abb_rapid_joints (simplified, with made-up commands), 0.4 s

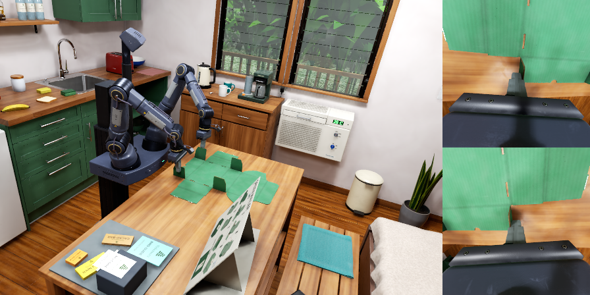R joints -21 19 -11 113 -12 49 19, 402 -146 60, 4 13 -99, -1 -99 -13, 0. L joints -8 20 7 113 -19 51 26, 405 132 60, 3 -14 -99, -2 -99 14, 0. Torso joints 441. Base. Camera 1082 -1385 899, -31 84 -44, 92 39 10
T_ROB_R: MoveAbsJ [-20.6,18.5,-10.5,113.4,-12.4,49.2,19.2], v10, fine, tool0;
T_ROB_R: g_MoveTo 0.0;
T_ROB_L: MoveAbsJ [-8.0,19.7,6.7,112.5,-19.1,50.5,25.8], v10, fine, tool0;
T_ROB_L: g_MoveTo 0.0;
Set_torso [440.8];
Set_base [0.0,0.0,0.0];

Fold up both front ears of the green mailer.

T_ROB_R: MoveAbsJ [-16.5,22.2,-5.3,115.0,-0.5,41.1,12.6], v150, fine, tool0;
T_ROB_L: MoveAbsJ [-3.2,23.9,12.9,114.2,-10.9,41.3,22.3], v150, fine, tool0;
T_ROB_L: g_MoveTo 0.7;
Set_base [-0.1,0.1,0.0];
